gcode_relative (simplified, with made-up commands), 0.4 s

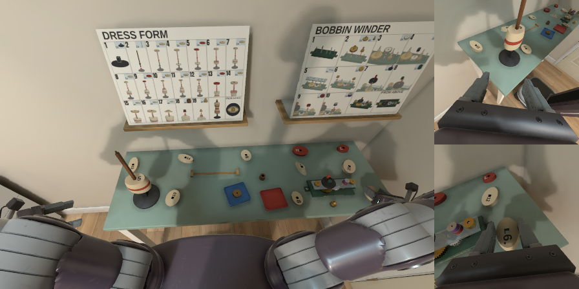R 333 -684 51, 77 -20 -61, -26 -97 -1, 48. L 249 462 167, 52 -60 -61, -76 -65 -1, 72. Base. Camera 17 -5 787, 63 -3 -77, -4 -100 0

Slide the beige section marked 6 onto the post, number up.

T1 G91 G1 X-1.3 Y66.1 Z62.8 A-0.1 B0.0 C7.4 S42.8
